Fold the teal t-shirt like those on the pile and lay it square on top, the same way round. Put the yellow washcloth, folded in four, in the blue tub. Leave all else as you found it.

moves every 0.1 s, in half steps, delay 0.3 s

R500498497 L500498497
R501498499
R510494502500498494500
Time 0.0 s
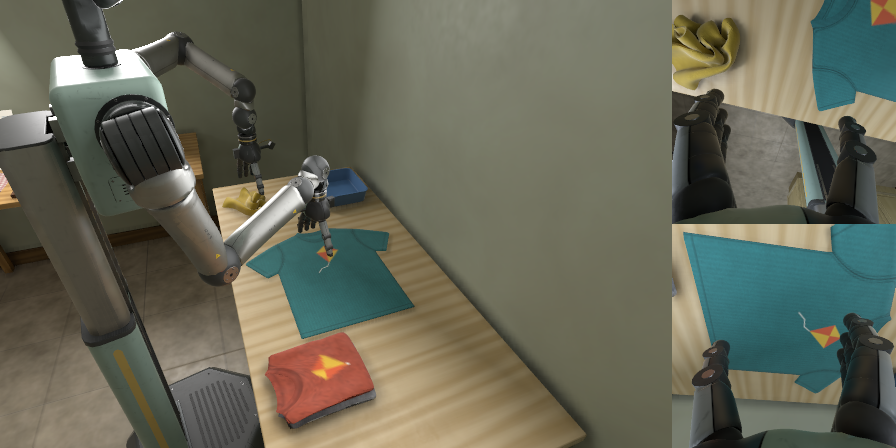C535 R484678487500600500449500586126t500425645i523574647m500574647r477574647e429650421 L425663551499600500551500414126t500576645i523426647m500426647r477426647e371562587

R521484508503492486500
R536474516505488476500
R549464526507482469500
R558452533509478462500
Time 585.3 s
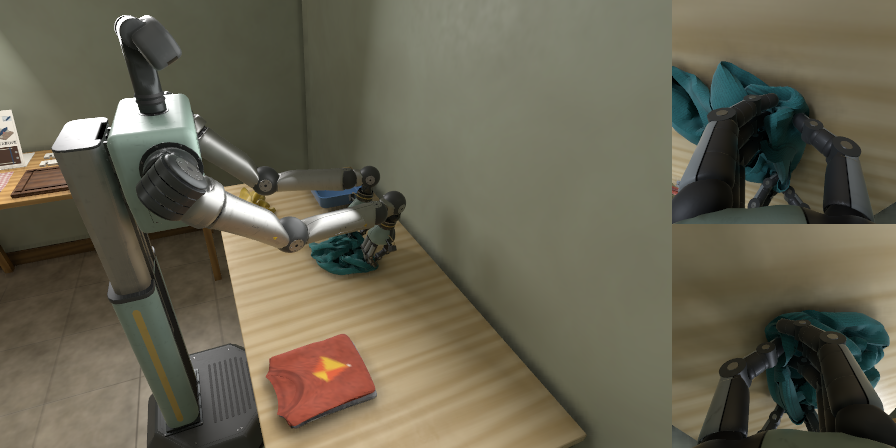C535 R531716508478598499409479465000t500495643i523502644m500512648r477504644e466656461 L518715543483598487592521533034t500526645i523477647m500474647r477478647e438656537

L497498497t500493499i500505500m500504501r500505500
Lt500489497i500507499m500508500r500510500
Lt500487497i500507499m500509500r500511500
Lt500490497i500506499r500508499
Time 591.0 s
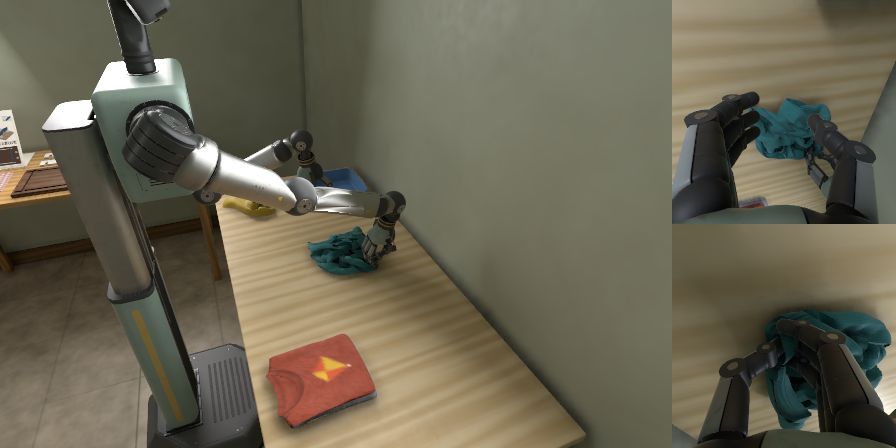C535 R531716508478598499409479465000t500495643i523502644m500512648r477503644e473626462 L480686552518598506596481520055t500537645i523464647m500464647r477464647e387662530

L476546457497518517500t500499500i500501500m500501500r500501500
L480536467498514513500t500495500i500503500m500503500r500503500e505498482
L484524477497510508500t500503501i500500501m500500501r500500501e503498483
L489512485497506506500
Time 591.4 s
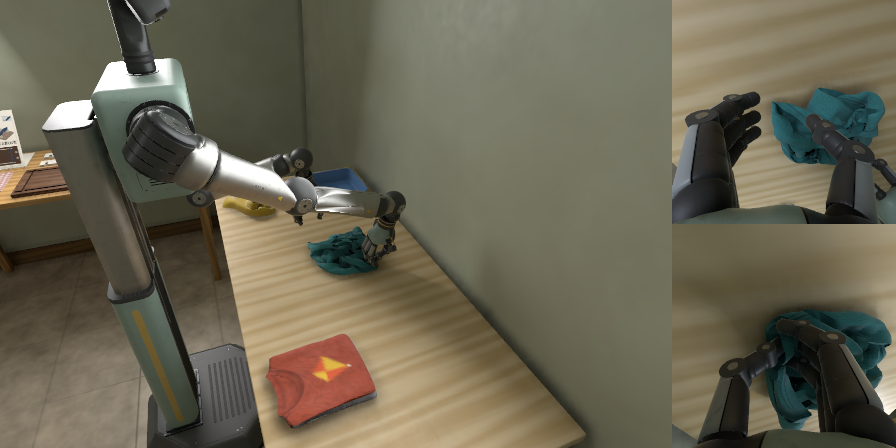C535 R531716508478598499409479465000t500495643i523502644m500512648r477503644e473626462 L474699541506600502600494506048t500533644i523466646m500466646r477466646e385662527

Lt500503500
hold
hold
hold
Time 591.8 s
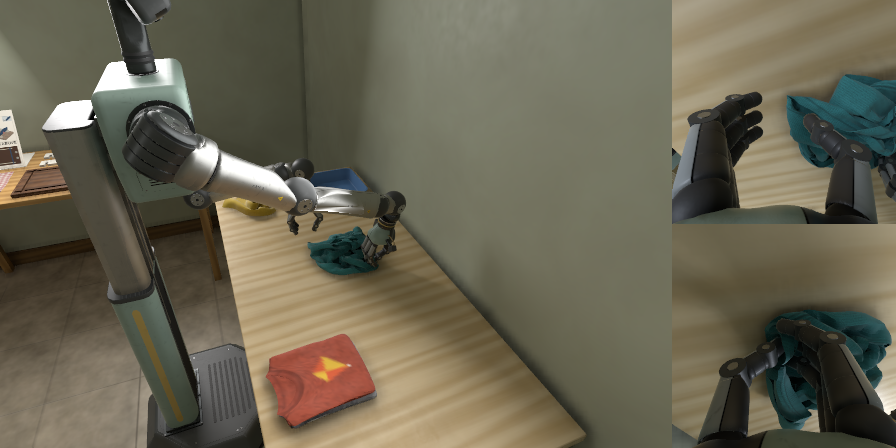C535 R531716508478598499409479465000t500495643i523502644m500512648r477503644e473626462 L471703536500600500600500500049t500534645i523467647m500467647r477467647e385662524

hold
L500498500
hold
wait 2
L506506495501498499500i500501499m500501499r500501499
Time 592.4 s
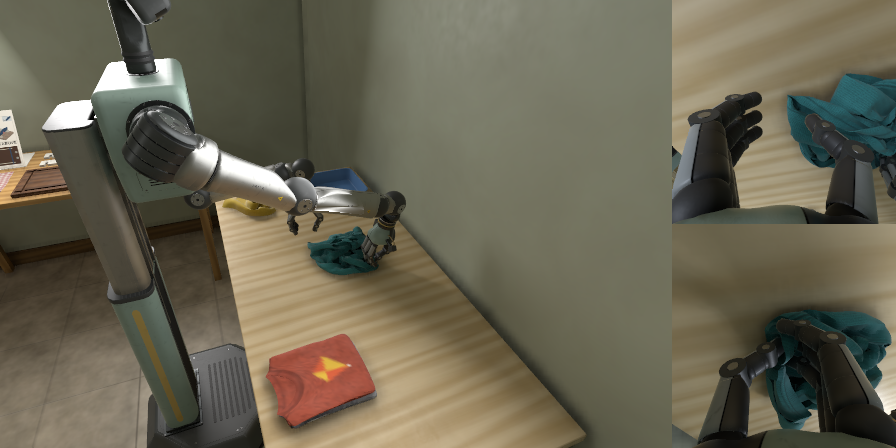C535 R531716508478598499409479465000t500495643i523502644m500512648r477503644e473626462 L472703537500600500600500500050t500535645i523466647m500467647r477467647e385662524

L513514491501496499500t500499500i500502499m500502499r500502499
L519522488500494500500t500497500
L522528485500492500500t500499500i500501500m500501500r500501500
L517532489500490500500t500498500
L510534493500492497500t500494499i500503500m500503500r500503500
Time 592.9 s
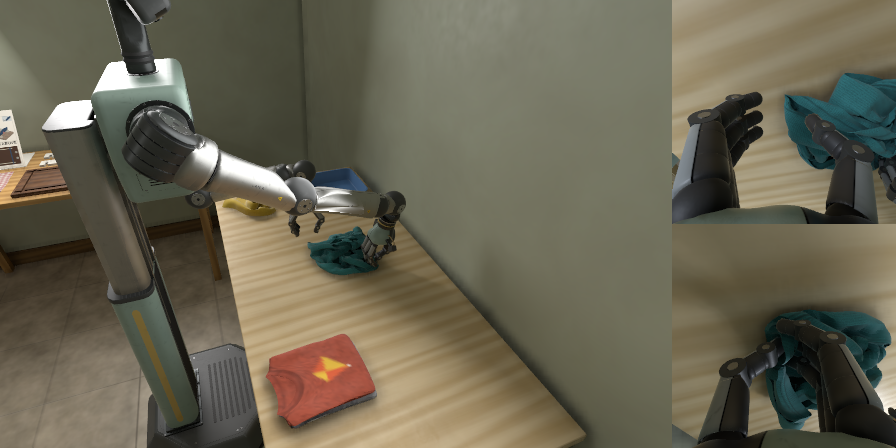C535 R531716508478598499409479465000t500495643i523502644m500512648r477503644e473626462 L474706536500600500600500502048t500534645i523468646m500468646r477468646e387662526

L503534497500496497500t500499500i500500501m500500501r500500501
L499532499i500501500m500501500r500501500
L499526499
L499518499
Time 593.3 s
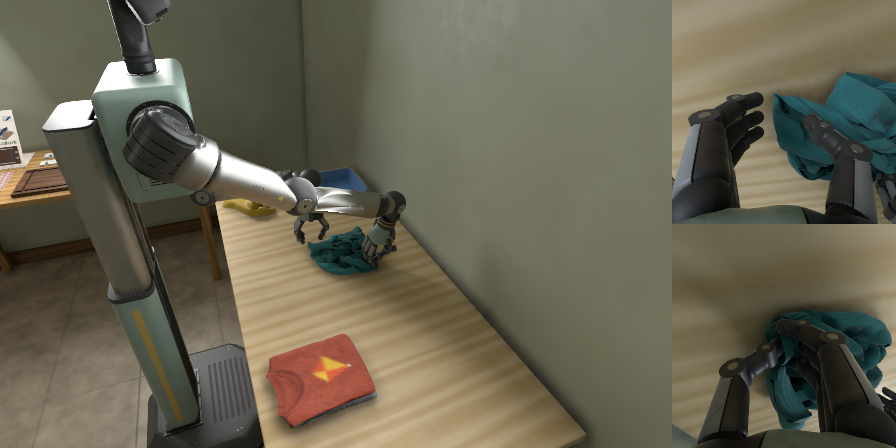C535 R531716508478598499409479465000t500495643i523502644m500512648r477503644e473626462 L477713534500600500600500508043t500531645i523469646m500470646r477470646e388662530

L497508500
Lm500499500
hold
L499498499
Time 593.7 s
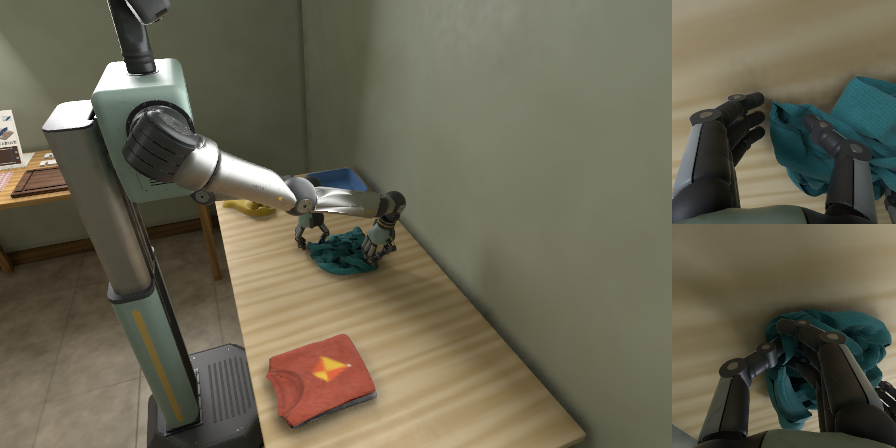C535 R531716508478598499409479465000t500495643i523502644m500512648r477503644e473626462 L477718533500600500600499508044t500532645i523470646m500470646r477470646e388662531

L499500499
L499504499
L499508499
L499508499
L497508500
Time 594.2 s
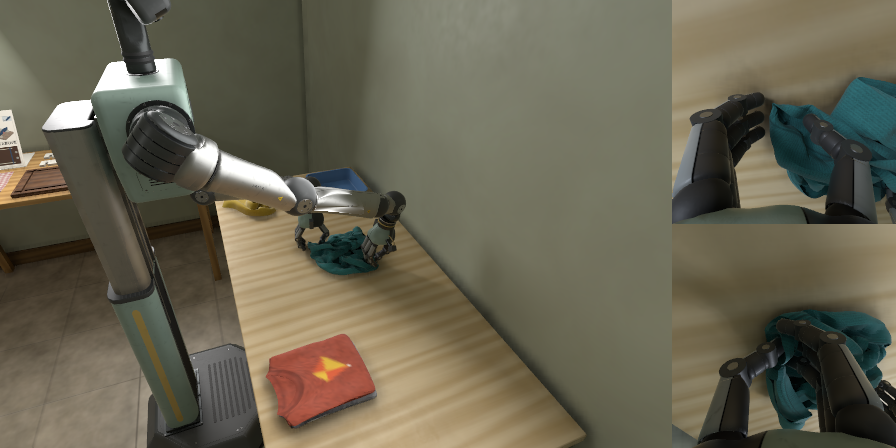C535 R531716508478598499409479465000t500495643i523502644m500512648r477503644e473626462 L477719533501600500600499508045t500532645i523470646m500469646r477470646e387662532

hold
L496506498t500502501
hold
Lt500503501
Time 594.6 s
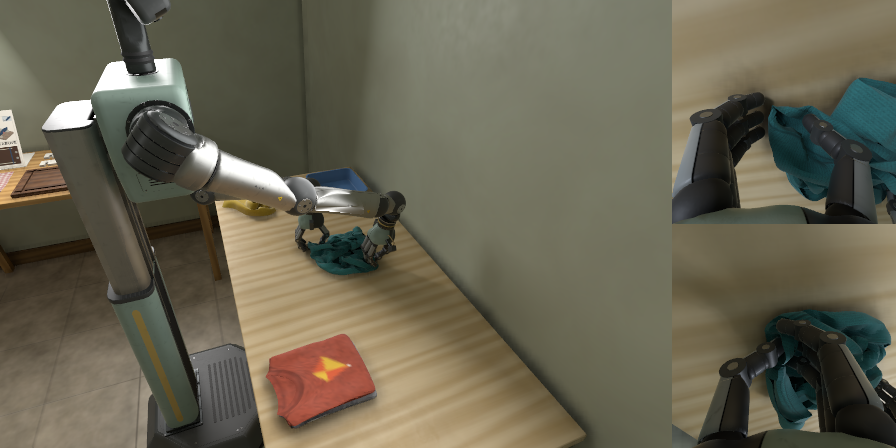C535 R531716508478598499409479465000t500495643i523502644m500512648r477503644e473626462 L477720533502600500600498508044t500531644i523470646m500469646r477470646e387662532

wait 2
L497504500t500499500i500502500m500503500r500502500
Lt500497500i500501500m500501500r500501500
Lt500500501
L496506498t500499500m500501500
Lt500496500i500503500m500503500r500503500
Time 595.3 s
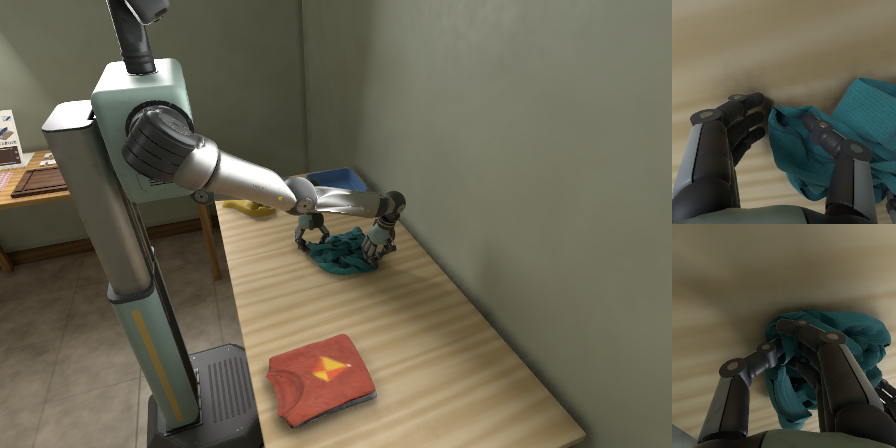C535 R531716508478598499409479465000t500495643i523502644m500512648r477503644e473626462 L478719533502600500600498508042t500531644i523471646m500471646r477471646e387662532

L496504498t500498500
Li500501500m500501500r500501500
Lt500493499i500503500m500503500r500503500
Lt500498500i500501500m500501500r500501500
Lt500497500i500502500m500502500r500502500
L494506500t500501501r500500501
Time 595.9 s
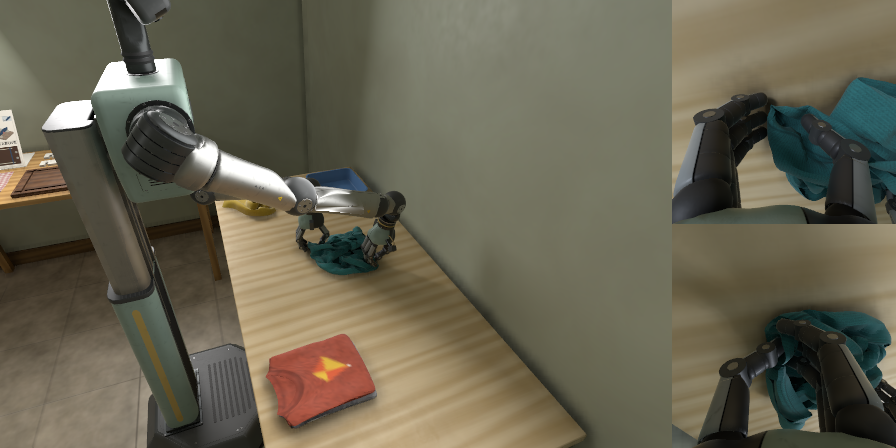C535 R531716508478598499409479465000t500495643i523502644m500512648r477503644e473626462 L478719533502600500600498508038t500529644i523473646m500473646r477473646e387662532

Lt500498500r500501500
Lt500493499i500503499m500503499r500504499
Lt500490498i500505499m500505499r500505499
Lt500489497i500506499m500506499r500505499
L496504498t500490498i500505499m500505499r500505499
Lt500492498i500505499m500505499r500505499
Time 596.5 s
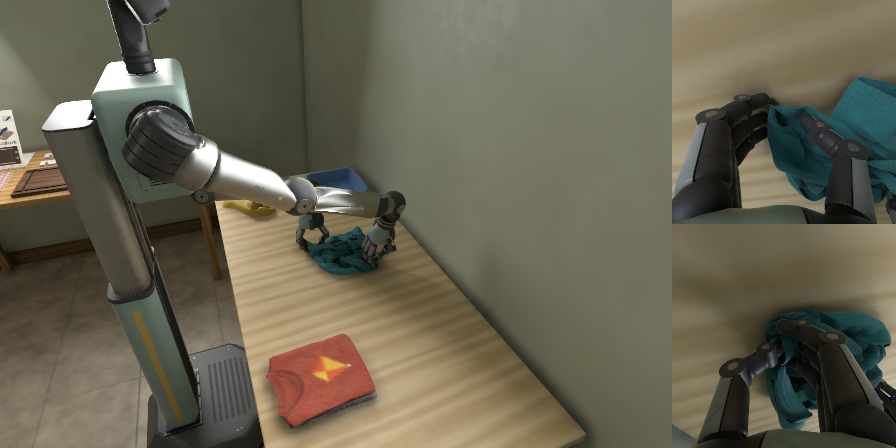C535 R531716508478598499409479465000t500495643i523502644m500512648r477503644e473626462 L478720533502600500600498508031t500525644i523476646m500476646r477477646e387662532

Lt500494499i500504499m500505499r500505499
L497504500i500504500m500504500r500504500
Lt500499500
Lt500502502i500501501m500500501r500501501
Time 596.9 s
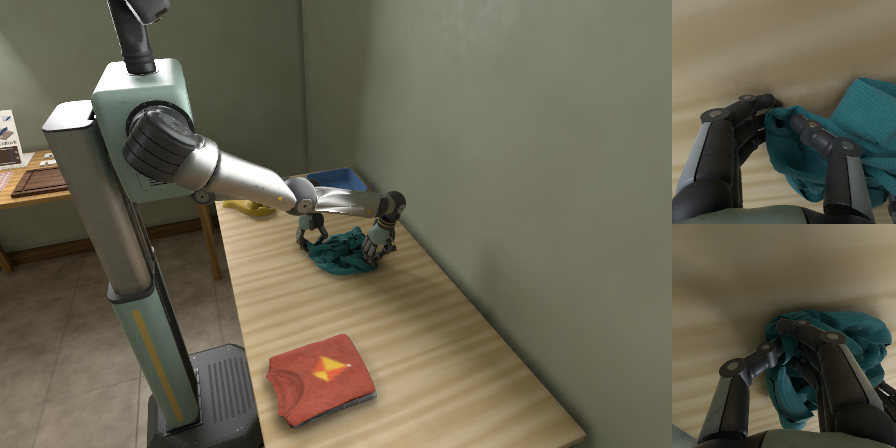C535 R531716508478598499409479465000t500495643i523502644m500512648r477503644e473626462 L477720533501600500600499508014t500514641i523482645m500482645r477482645e387662532

L499504499t500503502i500499501r500500501
Lt500500501i500501500m500501500r500501500
Li500501500m500501500r500502500
Lt500496500i500503500m500503500r500504500
Lt500495499i500504499m500504499
Lr500504499
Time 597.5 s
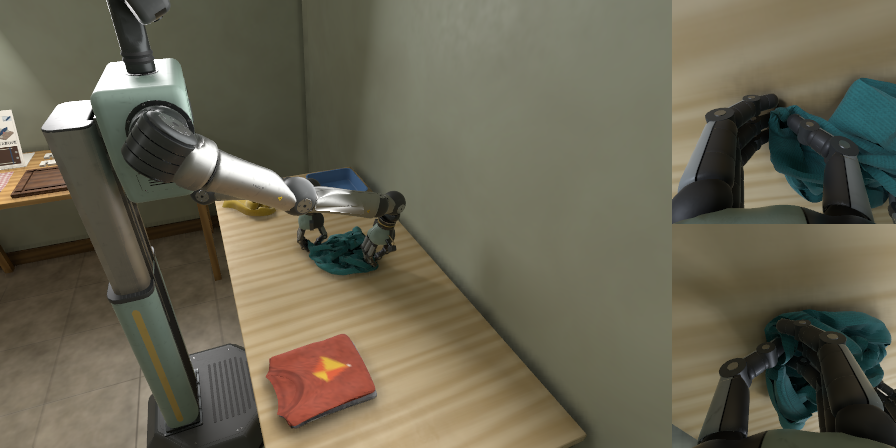C535 R531716508478598499409479465000t500495643i523502644m500512648r477503644e473626462 L477720533501600500600499508010t500513641i523485645m500485645r477484645e388662532

Lt500496499i500504499m500504499r500504499
Li500503500
Lt500497500m500503500
Li500502500m500504500r500502500
